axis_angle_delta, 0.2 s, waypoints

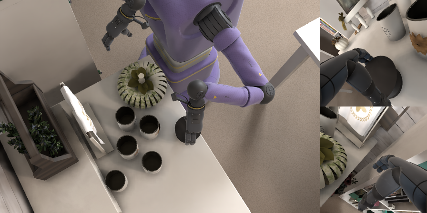R 395 86 143, 0 0 -100, 100 0 0, 83, tips 17 -11 104, 26 92 107, 7 92 107. L 330 516 58, 0 1 -100, -49 -87 -1, 83, tips 17 19 100, 26 -94 105, 7 -94 105. Camera 589 703 1342, -16 -24 -96, -86 51 1

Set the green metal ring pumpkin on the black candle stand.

right position: 0.0 0.0 0.0; rotation: 0.63 -0.78 -0.01 0.1
left position: -1.0 -1.6 0.0; rotation: -0.72 0.68 -0.11 0.3; thumb: -0.1 -0.4 0.2; index: 0.0 0.8 0.2; middle: 0.0 0.5 0.1
